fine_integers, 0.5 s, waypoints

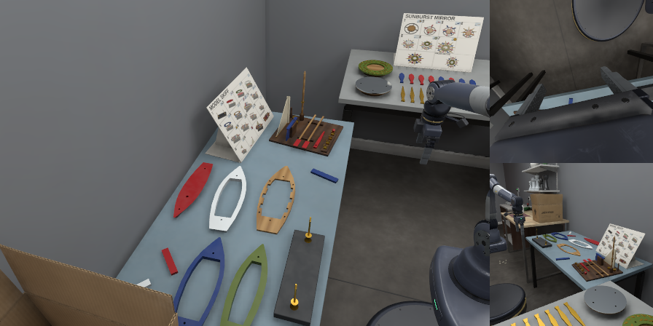R 213 -376 1013, 0 0 -100, 0 100 0, 110. Base. Camera 520 713 1788, 22 -74 -64, -97 -26 -4
21292,-37562,101292,-2,31407,-11,11000,0,0,0

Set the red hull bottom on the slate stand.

21357,-37641,101233,0,31417,6,11000,4735,-5679,0
